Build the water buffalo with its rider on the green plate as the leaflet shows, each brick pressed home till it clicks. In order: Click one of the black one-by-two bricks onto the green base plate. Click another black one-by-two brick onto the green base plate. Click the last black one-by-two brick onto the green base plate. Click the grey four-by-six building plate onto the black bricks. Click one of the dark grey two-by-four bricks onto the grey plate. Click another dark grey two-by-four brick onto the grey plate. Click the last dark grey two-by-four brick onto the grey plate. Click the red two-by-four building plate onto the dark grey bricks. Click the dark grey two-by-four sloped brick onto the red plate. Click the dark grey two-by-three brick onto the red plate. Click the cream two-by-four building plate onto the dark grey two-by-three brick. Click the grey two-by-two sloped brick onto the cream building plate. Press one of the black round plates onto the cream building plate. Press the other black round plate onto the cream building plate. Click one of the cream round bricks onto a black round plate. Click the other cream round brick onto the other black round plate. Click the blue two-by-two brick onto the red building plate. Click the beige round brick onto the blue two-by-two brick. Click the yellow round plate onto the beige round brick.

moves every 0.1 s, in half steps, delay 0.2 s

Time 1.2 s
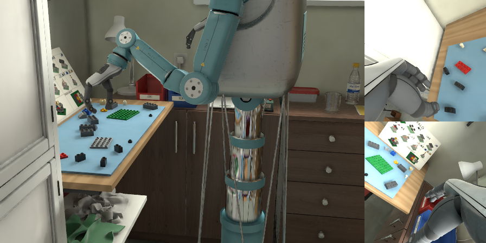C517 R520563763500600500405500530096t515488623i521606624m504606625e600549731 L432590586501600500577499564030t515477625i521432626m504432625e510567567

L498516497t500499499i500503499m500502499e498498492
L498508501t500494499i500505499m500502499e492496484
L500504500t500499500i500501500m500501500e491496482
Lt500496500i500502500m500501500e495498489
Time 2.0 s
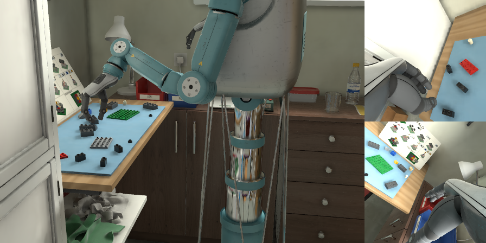C517 R520563763500600500405500530096t515488623i521606624m504606625e600549731 L431594585500600500573500568016t515468623i521438624m504436625e509566565

B503497503
B512488509
B524477518
B534468525
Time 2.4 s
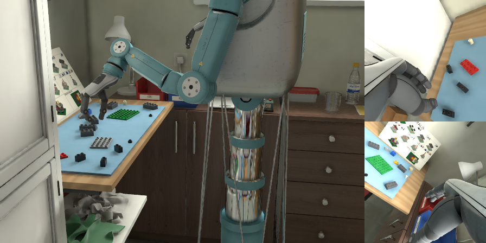C517 R518563764500600500404500529096t515488623i521606624m504606625e598549734 L430594585500600500572500569023t515472624i521435625m504434625e508566566

B539463529
B538463529
B533468526
B525477519
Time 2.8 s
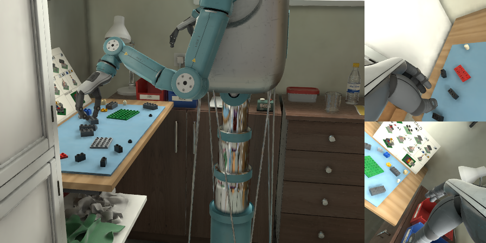C517 R495564781500600500402500521096t515488623i521606624m504606625e578549755 L423594595500600500567500575023t515472624i521435625m504434625e503566582

B514487511
hold
hold
hold
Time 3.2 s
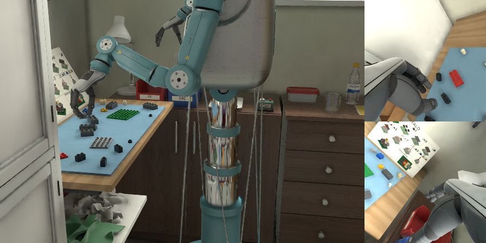C517 R484564787500600500402500517096t515488623i521606624m504606625e568549765 L419594599500600500563500577023t515472624i521435625m504434625e500566588

hold
hold
hold
hold
